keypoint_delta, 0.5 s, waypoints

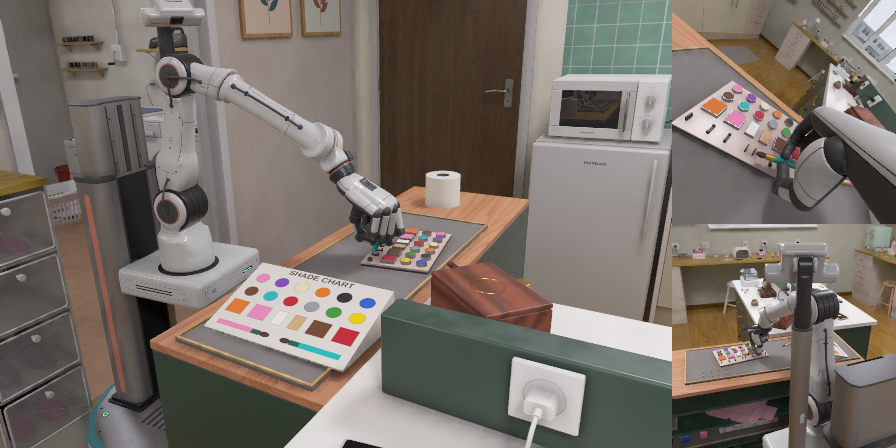R 86 501 1268, 0 100 1, 89 0 -45, 0, tips 25 52 154, 26 78 157, 9 64 89, -14 61 79, -31 59 72. Base. Camera 535, -1 33 95, 100 4 0

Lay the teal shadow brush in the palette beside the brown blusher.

R499511501501500500498500495t500504498i501496498m500500500r500500500l501500500
